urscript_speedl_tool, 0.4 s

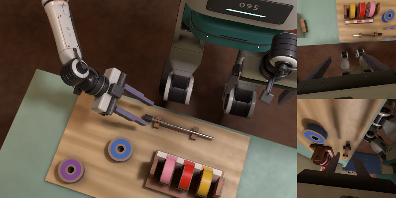R -6 1195 367, 73 64 -24, 31 0 95, 54. L 283 1028 368, 0 100 0, -97 0 22, 128. Camera 1272, 0 95 32, 100 0 0

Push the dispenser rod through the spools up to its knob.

speedl(in_tool([0.008, 0.001, 0.005, 0.00, 0.00, 0.00]), a=5) # right
rq_move(171) # right
speedl(in_tool([0.000, 0.000, 0.000, 0.00, 0.00, 0.00]), a=5) # left
rq_move(0) # left
